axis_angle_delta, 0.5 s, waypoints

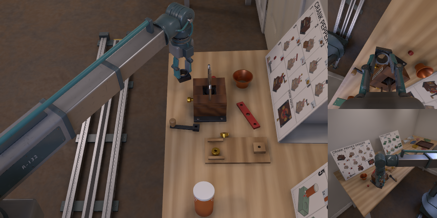R 675 -517 95, 0 0 -100, 62 -79 1, 36. Camera -441 -549 1096, 68 7 -73, 3 -100 -7

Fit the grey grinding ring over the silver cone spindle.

position: -5.7 -6.3 13.4; rotation: 0.02 0.00 -1.00 15.5; gripper: 2.5
